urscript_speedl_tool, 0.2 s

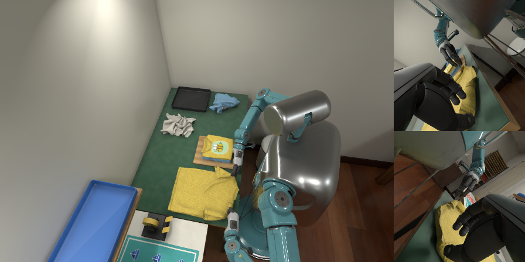R 158 1147 594, -26 91 -33, -17 -38 -91, 28, tips 15 25 124, 21 69 125, 4 68 125. L 111 1149 333, -11 91 40, -17 38 -91, 28, tips 15 -25 124, 21 -68 125, 4 -68 125. Base. Camera 1195, -4 78 62, 100 5 0

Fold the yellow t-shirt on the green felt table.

speedl(in_tool([-0.008, 0.009, -0.016, 0.06, 0.03, 0.02]), a=5) # right
rq_move(179) # right
set_thumb([0.000, 0.000, 0.000]) # right
set_index([0.000, 0.000, 0.000]) # right
set_middle([0.000, 0.000, 0.000]) # right
speedl(in_tool([-0.019, 0.001, -0.011, 0.00, 0.01, -0.05]), a=5) # left
rq_move(181) # left
set_thumb([0.000, 0.000, 0.000]) # left
set_index([0.000, 0.000, 0.000]) # left
set_middle([0.000, 0.000, 0.000]) # left
set_base([0.000, 0.000, 0.00])
